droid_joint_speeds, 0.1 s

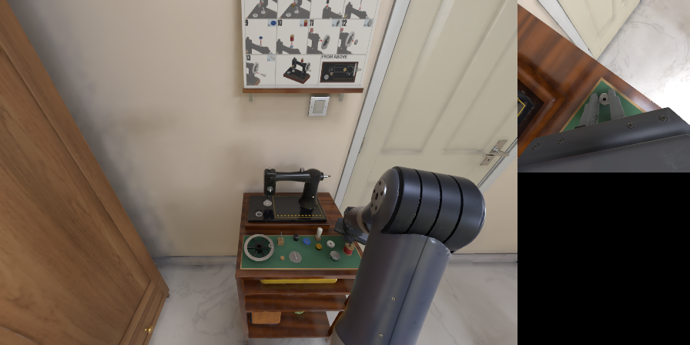R joints 24 31 101 -13 23 24, 498 -219 29, 35 -26 -90, -60 -80 0, 20. Torso joints 356. Base. Head 0 32. Camera 31 153 644, 85 0 -53, 0 -100 0

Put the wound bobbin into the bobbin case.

[-0.09, -0.33, -0.13, 0.17, 0.45, -0.20, 0.88, 0.000, 0.000, 0.000, 0.00, 0.00, 0.00]
